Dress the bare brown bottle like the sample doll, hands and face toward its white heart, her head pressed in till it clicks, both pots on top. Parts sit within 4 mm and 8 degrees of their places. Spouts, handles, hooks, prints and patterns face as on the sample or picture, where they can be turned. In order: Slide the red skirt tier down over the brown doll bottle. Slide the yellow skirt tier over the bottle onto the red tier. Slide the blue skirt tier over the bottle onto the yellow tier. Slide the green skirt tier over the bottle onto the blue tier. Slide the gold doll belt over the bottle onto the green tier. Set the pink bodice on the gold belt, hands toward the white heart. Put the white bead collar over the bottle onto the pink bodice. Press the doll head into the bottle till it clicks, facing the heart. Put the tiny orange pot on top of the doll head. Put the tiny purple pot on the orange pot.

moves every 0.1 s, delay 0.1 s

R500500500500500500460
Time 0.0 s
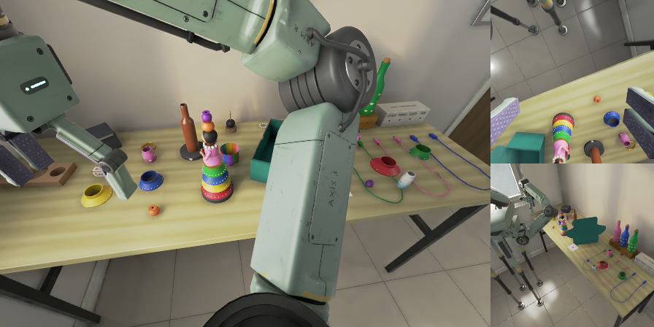C544 R448547291500600500403500524120e523528319

R504501501499502500460
R510501503498505501460
R522503506496512502462
R535505509494519502500
R546507512493524503500
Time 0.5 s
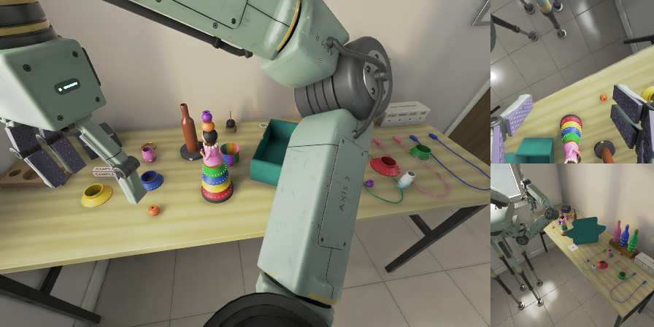C544 R455548293498600496407499536092e529531319

R551508514492527504500
R553508514492529506500e566529470
R554508515493529506500e569524453
R554508514494529507500e566518437
R555508515494529507500e561513422
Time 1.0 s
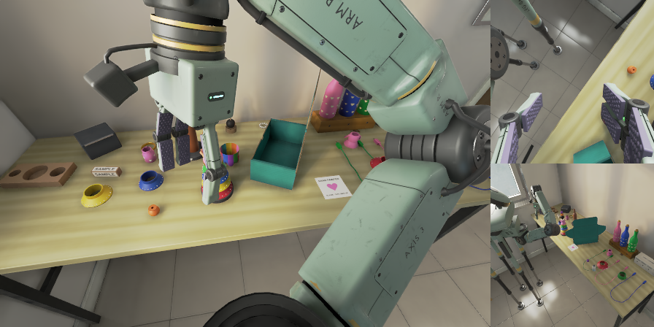C544 R479552300485598487431499573075e561544305

R555508515495529508500e550513419
R554508516496529508500e537514422
R554508516498529509500e526512422
R554507516499529509500e518514428
R555507516500530509500e513521439
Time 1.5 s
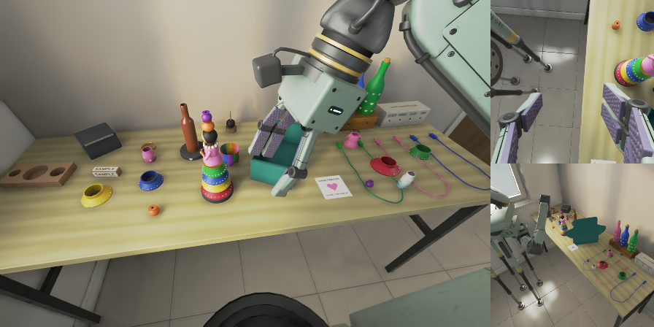C544 R510557308462592494483499599075e585552265

R554508516500529509500e509526451
R554508516501529509500
R554508517503529509500
R554508517504529508500
R556508517505530508500
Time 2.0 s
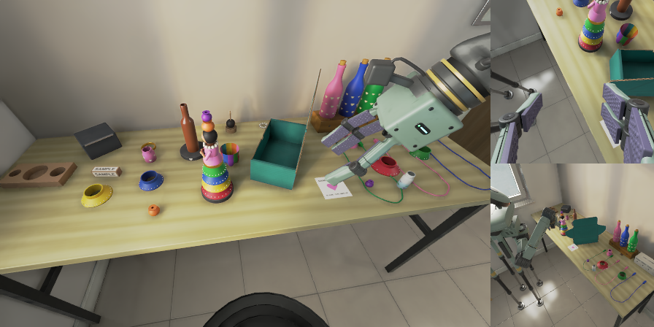C544 R538561317449584520536499593075e590565239

R553507516505528507500e496517468
R549507515505526506500
R539505513505521504500
R525504509504514502500
R513502505502508501500
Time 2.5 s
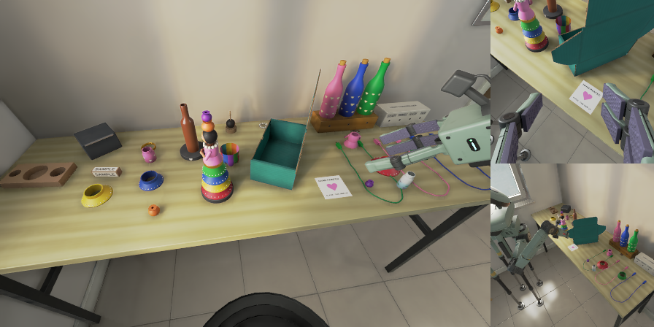C544 R563564324455575549572499569075e588575224

hold
hold
hold
hold
hold
R500497500
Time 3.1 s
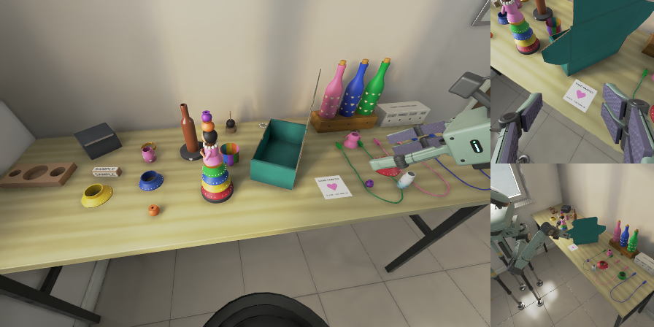C544 R565565325457574551576498565075e587576223

R500490500e500490500
R500483500e500483500
R500482500e500481499
R500488500e500488499
hold
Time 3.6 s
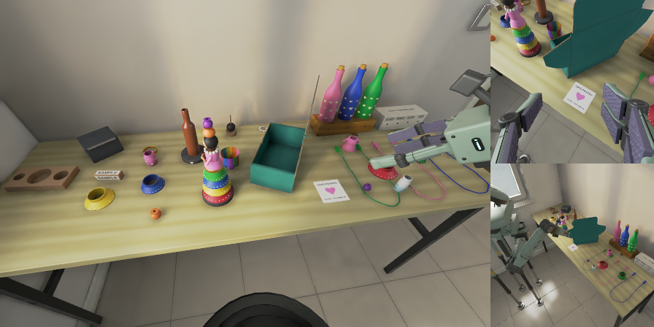C544 R565564325457574551576498566075e588575223

hold
hold
B495495500
B487487500
B479479500
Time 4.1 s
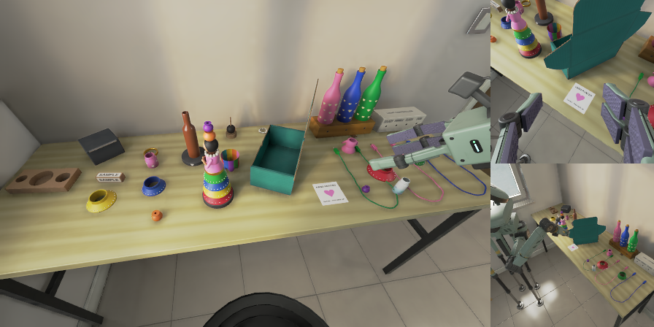C544 R565565325457575551576498566075e588576222

B476476500
B479479500
B488489500
hold
R499501502
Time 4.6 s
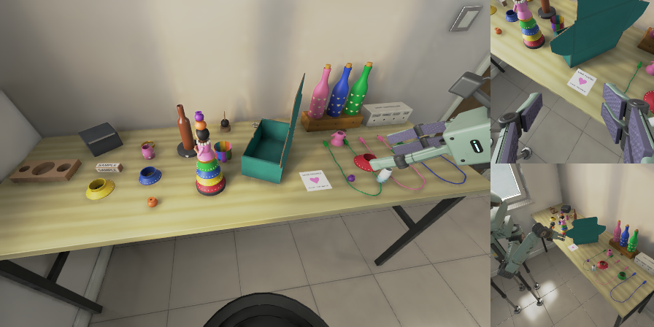C544 R565565325457574552576498565075e587576223

hold
hold
hold
hold
R502498504500503500497
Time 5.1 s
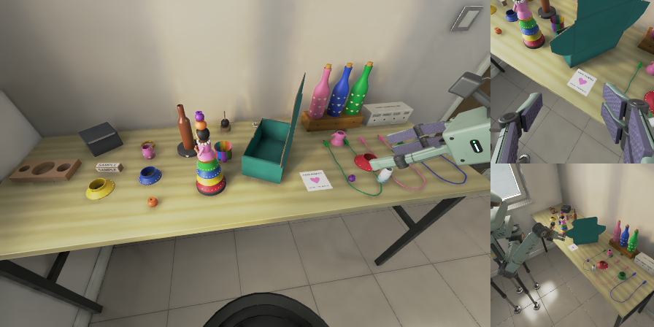C544 R565565325457574551576498566075e587576223

R506498510500507500500
R512504520500514499500
R517513530499522499500
R521520538499529499500
R523524542500534499500
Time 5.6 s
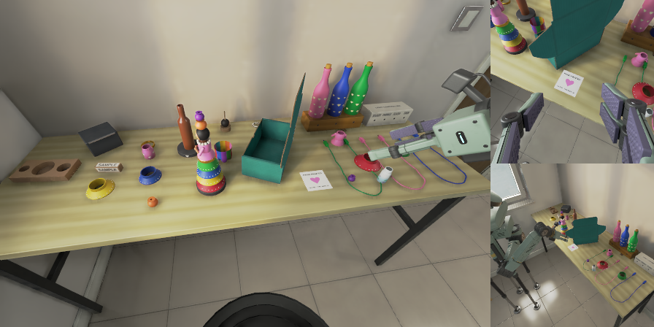C544 R570567332468575558587498550072e587573223

R524526543501538499500
R523526543502540499500
R522525542503543498500e497461521
R522524540504545497500e501472539
R523523540505547496500e503480556
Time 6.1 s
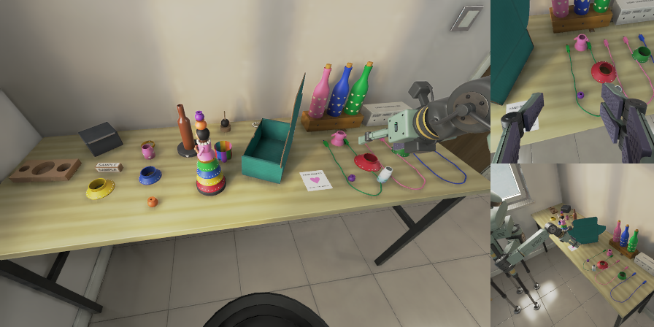C544 R582580354512575565599497485072e586559228

R525522540506547496500
R527521540506543494500
R529522538504538494500
R530524537503534494500
R531525536502531495500
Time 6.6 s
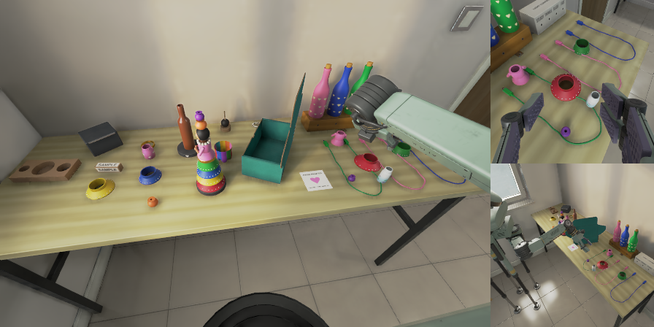C544 R595591375561568541560495420072e585550263

R530528534501527495500
R528530531501523496500
R524533526501518497500
R518534520500514498500e480521540
R511527512500508498500
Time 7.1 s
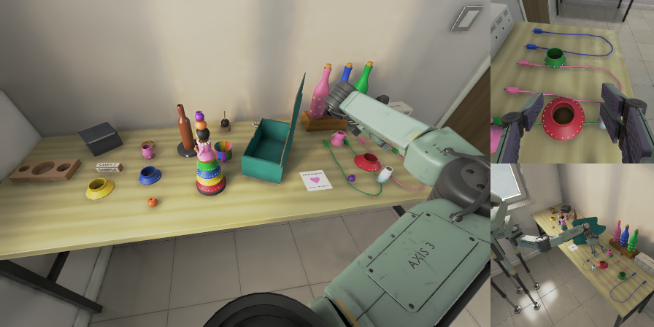C544 R610606391577563510518494402072e575560296

R504518505
R502510501
R501504500500500500500
hold
R499500500
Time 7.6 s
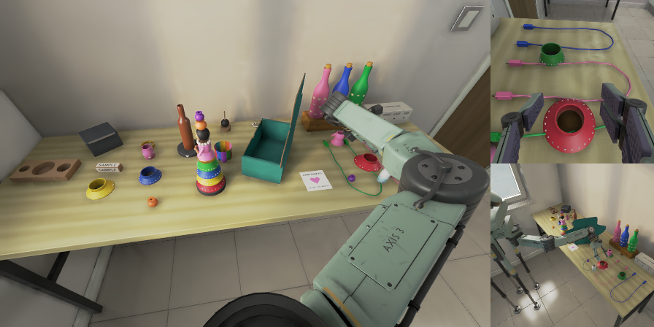C544 R614615395579561505511494401072e572565302

hold
hold
R500506500
R500513500
R499523500
R499527501
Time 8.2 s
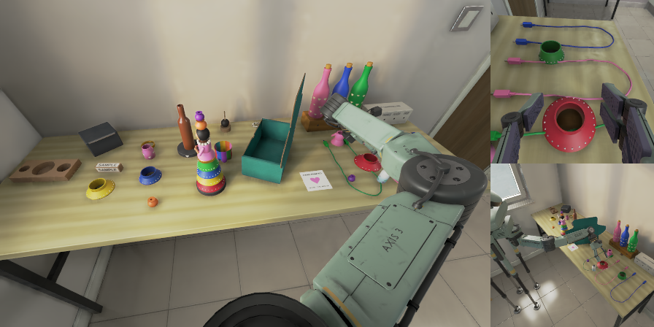C544 R613617395579561504511494401072e572566303

R500524500
R500517500
R500508500
hold
hold
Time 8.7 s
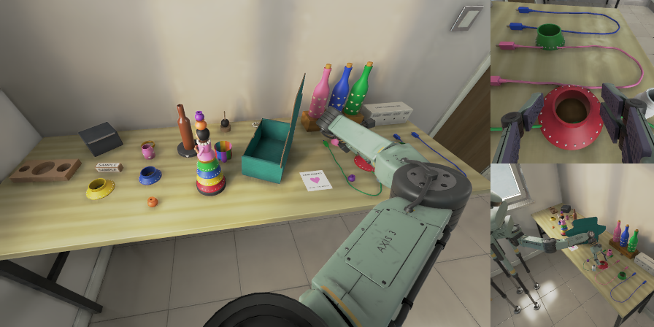C544 R613627395579561504511493401072e572572304

R500500500500500500471
hold
hold
hold
hold
